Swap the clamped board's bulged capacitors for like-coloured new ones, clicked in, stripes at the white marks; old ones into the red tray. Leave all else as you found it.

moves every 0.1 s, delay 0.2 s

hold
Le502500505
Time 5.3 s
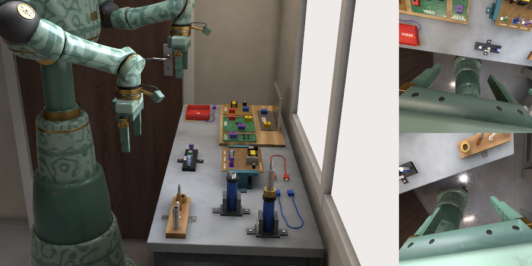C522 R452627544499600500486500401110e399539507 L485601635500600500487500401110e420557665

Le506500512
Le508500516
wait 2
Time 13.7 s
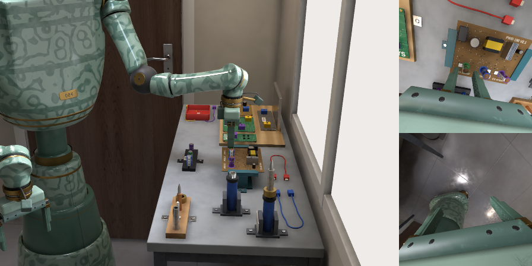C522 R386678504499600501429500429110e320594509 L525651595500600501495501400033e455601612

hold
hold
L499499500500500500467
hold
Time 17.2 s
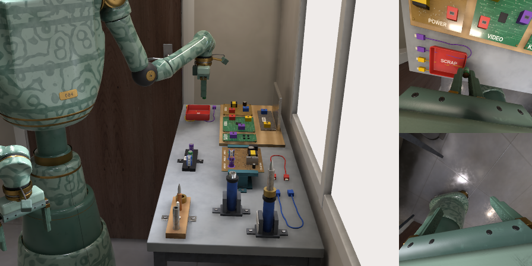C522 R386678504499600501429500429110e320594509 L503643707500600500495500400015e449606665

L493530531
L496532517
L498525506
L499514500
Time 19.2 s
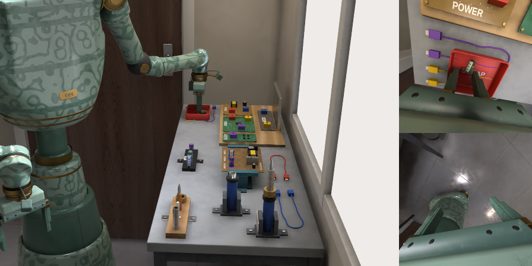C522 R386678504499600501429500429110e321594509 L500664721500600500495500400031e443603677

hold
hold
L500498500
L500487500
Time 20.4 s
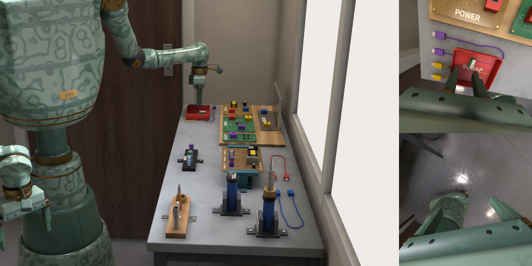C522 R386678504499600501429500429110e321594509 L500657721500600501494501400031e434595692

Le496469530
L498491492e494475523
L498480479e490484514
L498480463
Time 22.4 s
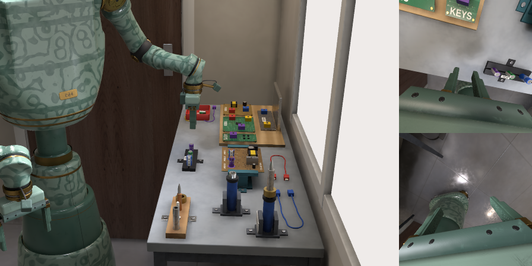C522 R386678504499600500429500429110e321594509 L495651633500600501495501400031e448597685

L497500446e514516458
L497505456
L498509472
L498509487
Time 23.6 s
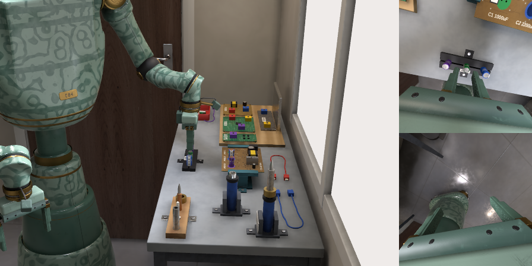C522 R386678504499600501429500429110e320594509 L493658604500600500495500400031e453605664

L500511500500500499500
hold
hold
L499499500500500500469
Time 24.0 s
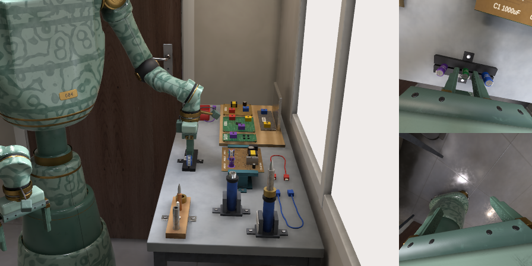C522 R386678504499600501429500429110e320594509 L493664603500600501495501400031e452606663

hold
hold
L500500501
hold
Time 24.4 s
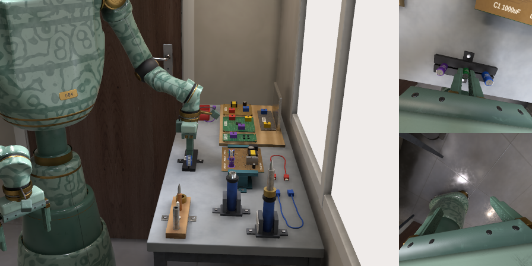C522 R386678504499600501429500429110e320594509 L493664603500600501495501400015e452606663

hold
L500500500
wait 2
L500491500
L500481500
L502466500
L506457498
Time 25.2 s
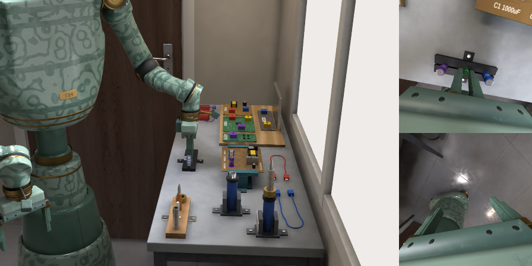C522 R386678504499600501429500429110e321594509 L493661603501600500495501400015e452605664

L520460495
L536470491
L548484488e529490473
L552494487e526491469
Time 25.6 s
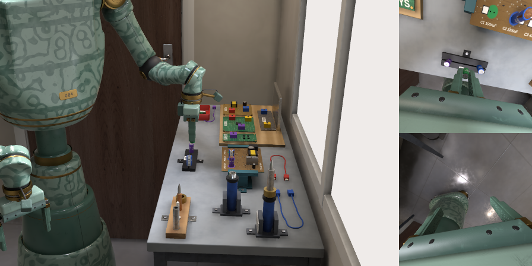C522 R386678504499600501429500429110e320594509 L498645602501600500494500400015e461602661

L551501488
L545505489
L531511492
L515516496
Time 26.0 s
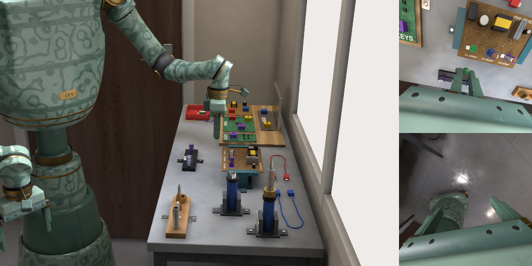C522 R386678504499600501429500429110e320594509 L519643597499600501495501400015e472597648

L505512499
hold
hold
hold
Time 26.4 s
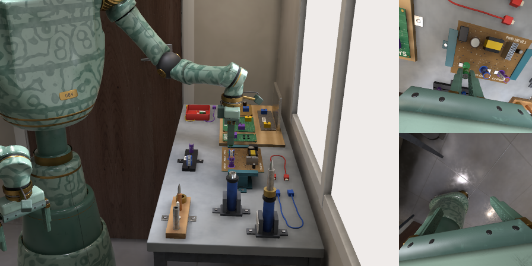C522 R386678504499600501429500429110e320594509 L526648595500600501495501400015e473597645

hold
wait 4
L500505500
L501509499
L501510499
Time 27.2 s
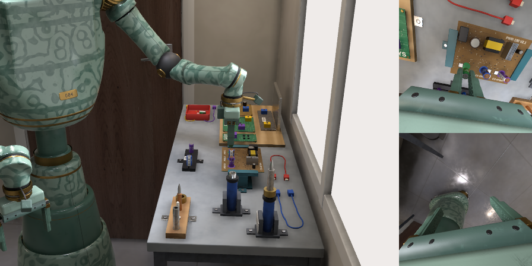C522 R386678504499600501429500429110e321594509 L526648595500600501495501400015e473597645

L500509500
L499509500
L499509501
L499510501
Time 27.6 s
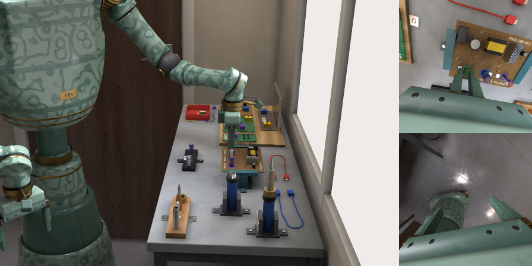C522 R386678504499600501429500429110e321594509 L526653595500600501495501400015e473597644

L499512501
hold
hold
L499509501
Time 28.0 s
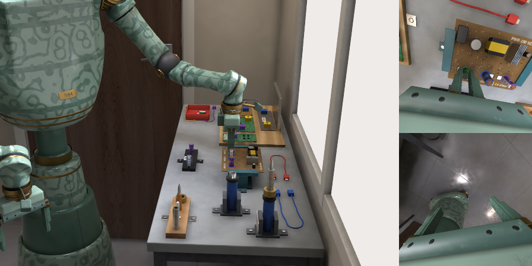C522 R386678504500600501429500429110e321594509 L526654595501600500495500400015e473597644

hold
L499508501
L499505501
L499502501
L499500501
L499499500
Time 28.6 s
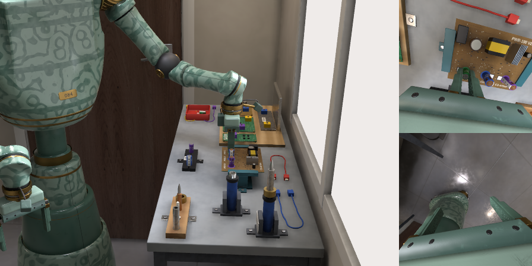C522 R386678504499600501429500429110e320594509 L526654595501600500495500400015e473597644

hold
L499498500
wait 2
L499498500500500500518
hold
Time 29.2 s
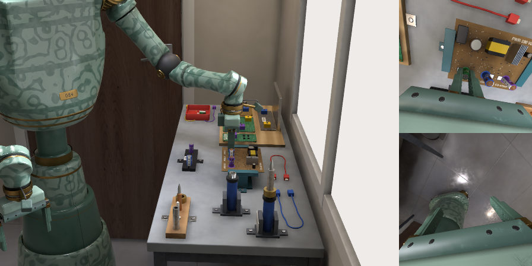C522 R386678504499600501429500429110e320594509 L526654595500600500495501400015e473597644

hold
L500500501
hold
hold
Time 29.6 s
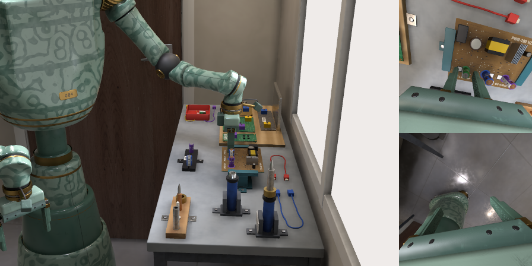C522 R386678504499600501429500429110e320594509 L526654595501600500495501400033e473597644

hold
L500487500
L500475498
L499477487
L498486475
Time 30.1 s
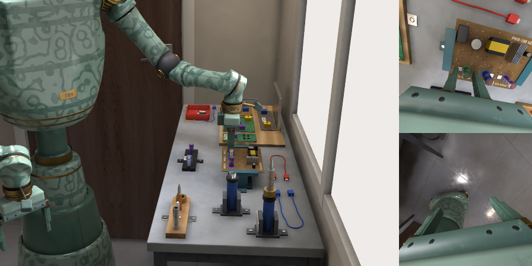C522 R386678504499600501429500429110e320594509 L526651595501600500495500400033e473597644

L498499470
L499509474
L499517485
L499518495
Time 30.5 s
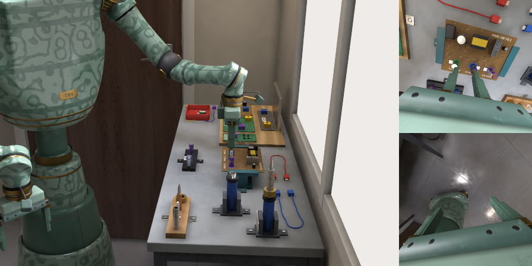C522 R386678504499600501429500429110e321594509 L525647585500600501495501400033e475595635

L499513501
hold
hold
L500499500500500500467
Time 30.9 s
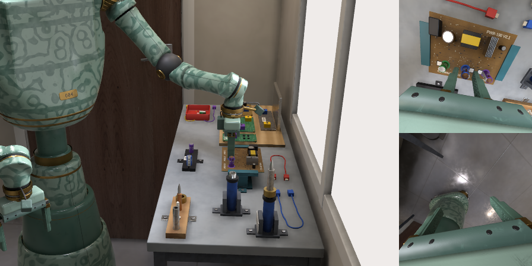C522 R386678504499600501429500429110e321594509 L525653582500600501495501400033e474595634

hold
hold
hold
hold
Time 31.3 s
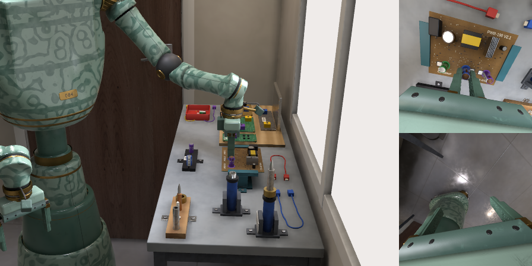C522 R386678504499600501429500429110e320594509 L525653582500600501494501400017e474595634

hold
L500494500
L500487500
L499475502
L498469506
L495477521
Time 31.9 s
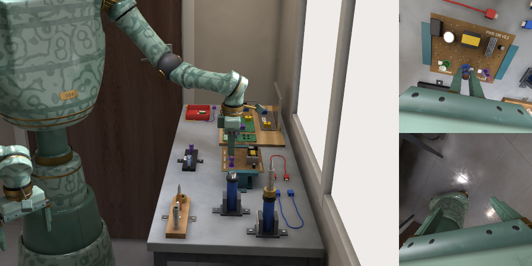C522 R386678504499600501429500429110e321594509 L525648583501600500495500400017e474595634

L493486536
L490493548500499501500
L488497553
L488500555
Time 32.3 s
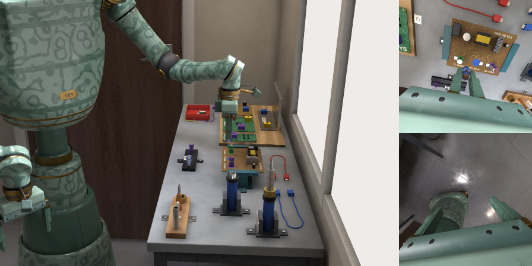C522 R386678504499600501429500429110e321594509 L522640596501600500495500400017e472597647

L488501556e483499548
L488501556e481497545
L488500556e479495544
L488500555e478494541
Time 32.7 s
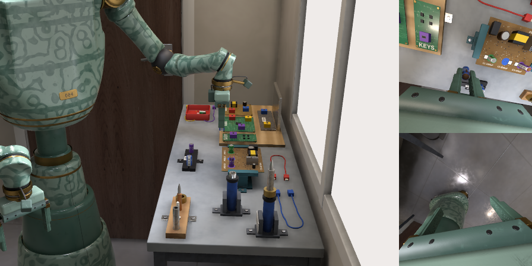C522 R386678504499600501429500429110e321594509 L518640619501600500495500400017e465597668

L488501555e475493538
L488501556e473492534
L489500555e471492530
L488500554e471494525
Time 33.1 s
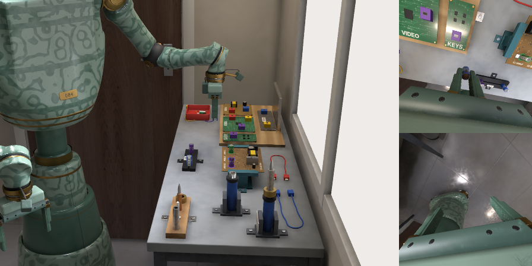C522 R386678504499600501429500429110e320594509 L513641642500600500495500400017e454595684

L488500554e471494521
L489500555e471494518
L489500555e472494515
L488501555e474495512
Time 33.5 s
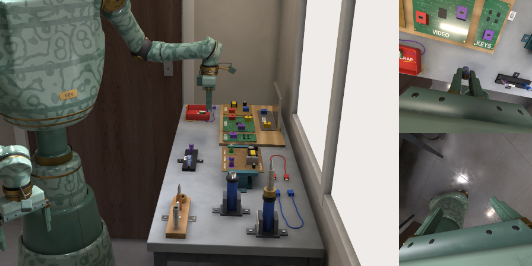C522 R386678504499600501429500429110e321594509 L508640665500600500495500400017e441592694

L488501555e477495510
L488501555e479495508
L489500554501499500500e483495507
L488501554e486495506
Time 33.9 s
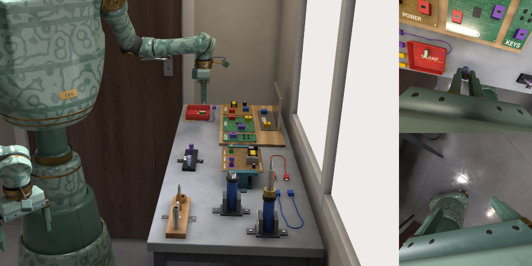C522 R386678504499600501429500429110e321594509 L503641689500600500495500400017e431590698

L489505552e490497504
L491518544
L493530533
L496532518
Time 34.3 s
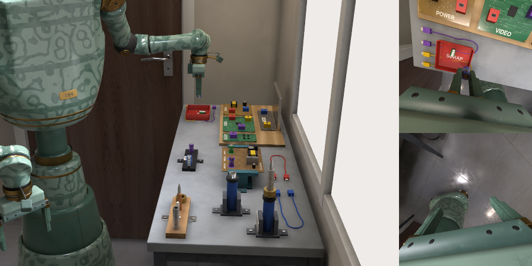C522 R386678504499600501429500429110e321594509 L499644710500600500496500400017e427589700

L499526506
L500515500
hold
hold
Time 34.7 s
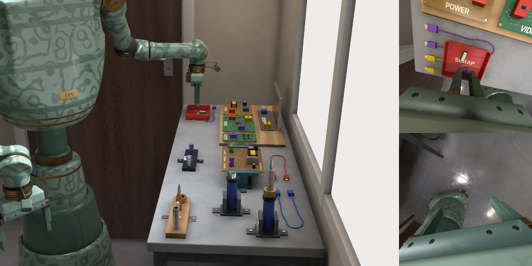C522 R386678504499600501429500429110e320594509 L498655715500600501496501400017e428592697

hold
L504508499
L508517498
L507519498
L503517499500500500515
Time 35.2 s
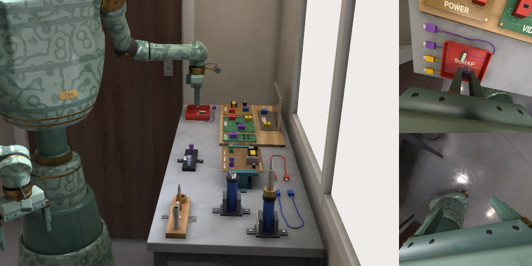C522 R386678504499600501429500429110e320594509 L499657715500600501496501400017e430593696

L501510500
L500503500
hold
hold
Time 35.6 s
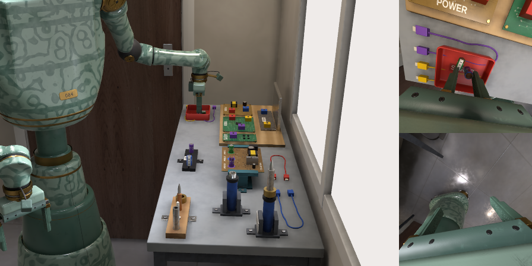C522 R386678504499600501429500429110e321594509 L500663714500600500496500400032e432594694

hold
hold
hold
hold
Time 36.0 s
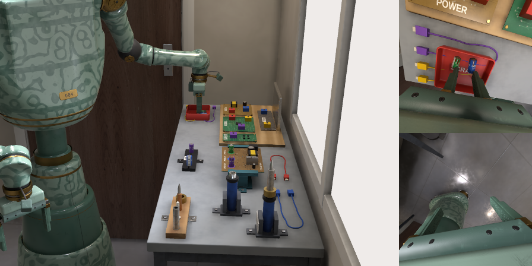C522 R386678504499600501429500429110e321594509 L500663714500600501496501400032e432594694

hold
hold
hold
hold
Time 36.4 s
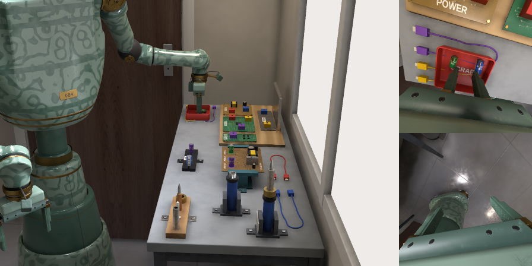C522 R386678504499600501429500429110e321594509 L500663714500600501496501400032e432594694

L500488500
L500476497500500500503
L499472487e491498503
L498475474
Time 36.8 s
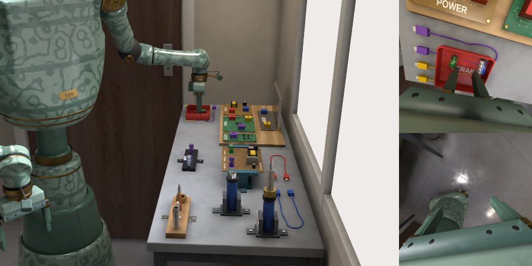C522 R386678504499600501429500429110e321594509 L500660714500600501496501400033e431592696

L497485460
L497495451
L497500446
L496500445e497512486
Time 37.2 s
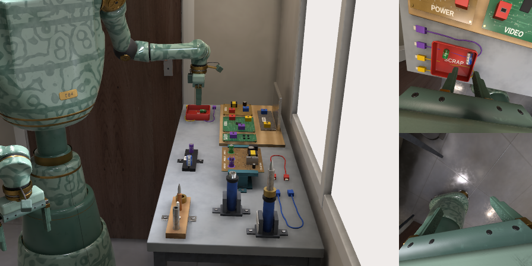C522 R386678504499600501429500429110e321594509 L499651702500600501496501400035e427594694

L496500445e499512484
L496500445e502511485
L496500446e504511485
L496501446499501500500e506511483
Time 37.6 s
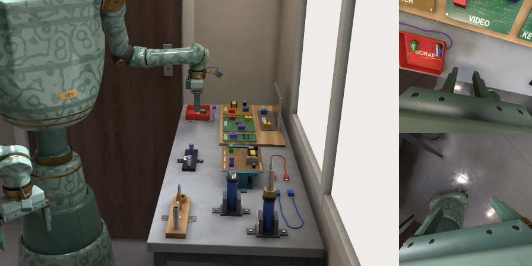C522 R386678504499600501429500429110e321594509 L498651679500600501496501400035e426599688

L497500446e508511481
L497499446e510512479
L496500447e511512476
L496500447e511512474
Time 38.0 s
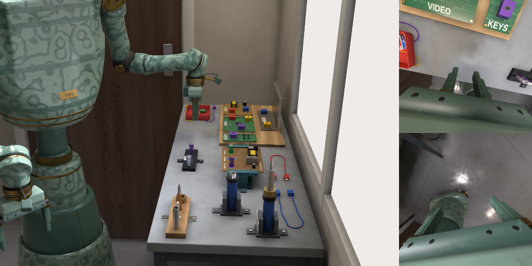C522 R386678504499600501429500429110e321594509 L496651656501600501495501400035e429604680

L497499447e512511471
L497500447e512511468
L496500447
L496500447
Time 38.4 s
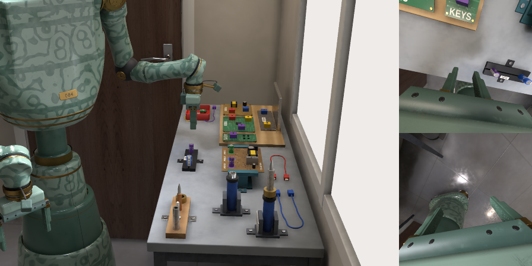C522 R386678504499600501429500429110e321594509 L495651633500600501495501400035e434609668

L496499447
L496499447
L497500447500501500500
L497501450
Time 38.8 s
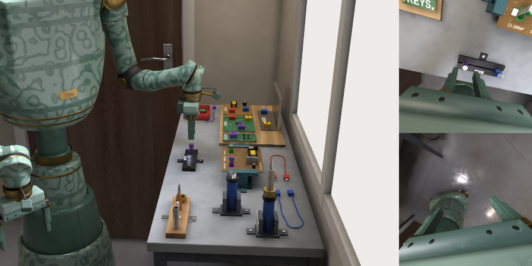C522 R386678504499600501429500429110e321594509 L493651607500600501496501400035e438612652

L497506464
L498510479
L499508492
hold
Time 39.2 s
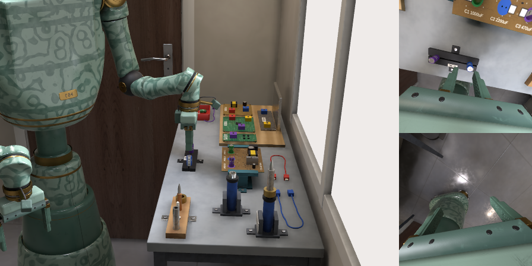C522 R386679504499600501429500429110e321594509 L492653592500600501495501400035e441612641

hold
hold
hold
hold
L500509501
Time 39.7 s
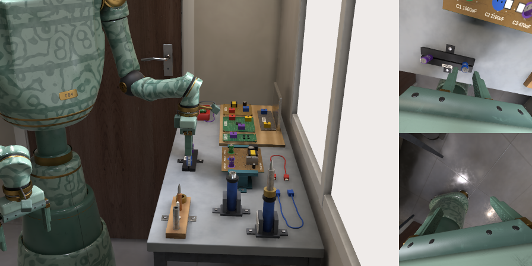C522 R386678504499600501429500429110e320594509 L492655591500600501495501400035e442612641

L499518501
L499521502
L500518501
L500511500
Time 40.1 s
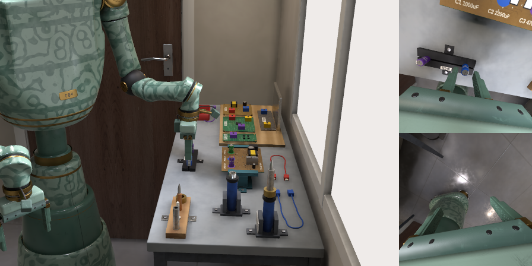C522 R386678504499600501429500429110e320594509 L492661591500600501495501400035e442611643

hold
hold
L499499501500500500465
hold
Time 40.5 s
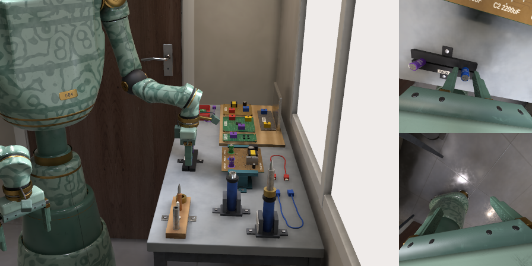C522 R386678504499600501429500429110e320594509 L492663591500600501495501400035e443611644

L500500500
hold
hold
hold
L500491500
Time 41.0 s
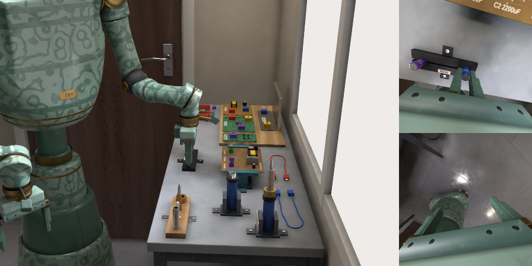C522 R386678504499600501429500429110e320594509 L492663591500600501495501400017e443611644

L500480500
L502466499
L506456498
L521460495e512495472
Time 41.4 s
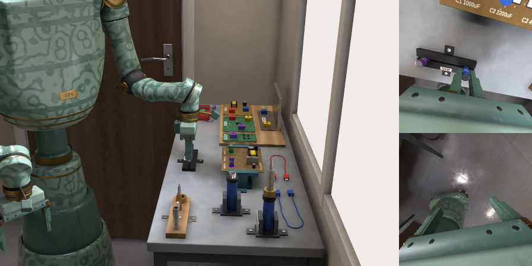C522 R386678504499600501429500429110e321594509 L492655591500600500495500400017e441612641

L537471490e529490473
L548484488
L552495487
L552501487
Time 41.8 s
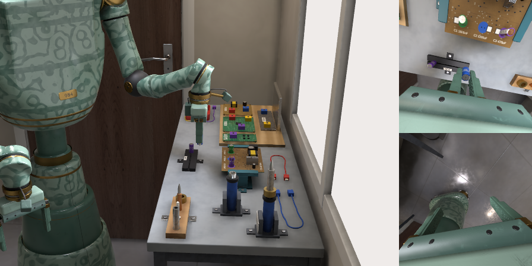C522 R386678504499600501429500429110e320594509 L505643587499600501495501400017e451608630

L547505489
L531511493
L516516497
L505512500
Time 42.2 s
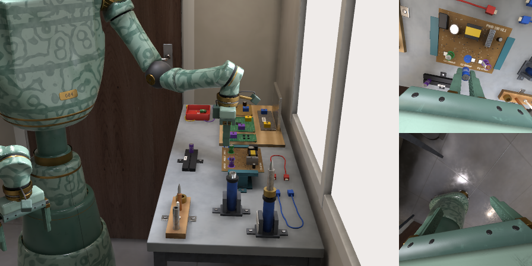C522 R386678504499600501429500429110e320594509 L524645582499600501495501400017e468599627

hold
hold
L500500500
hold
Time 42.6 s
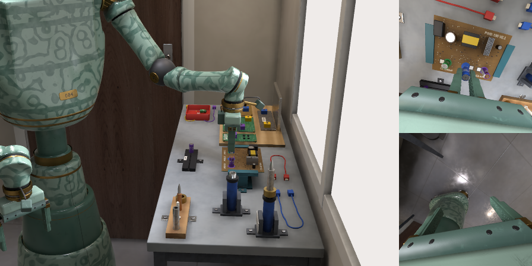C522 R386678504499600501429500429110e320594509 L525648582500600501495501400017e469598627

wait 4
L499505500
L499509501499500500500
L499511501
L500510501
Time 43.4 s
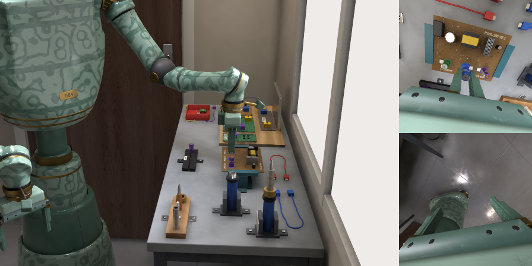C522 R386678504499600501429500429110e320594509 L525650582500600501495501400017e469598628

L500509500
L500509500
L500511500
L500512501
